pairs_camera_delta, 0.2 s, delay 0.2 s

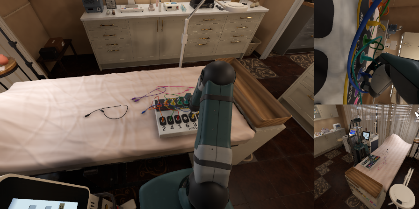R 269 -36 1004, 62 8 78, -59 -61 53, 0, tips 17 37 106, 18 58 109, 6 45 63. Base. Head -12 49. Camera 798, 0 -66 -75

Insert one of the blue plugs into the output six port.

position x=+0 y=+0 z=+0 rotation rx=-0.2 ry=+0.1 rz=+0.0 thumb thumb_x=+2 thumb_y=-1 thumb_z=-1 index index_x=+0 index_y=+0 index_z=-3 middle middle_x=+0 middle_y=-1 middle_z=+8
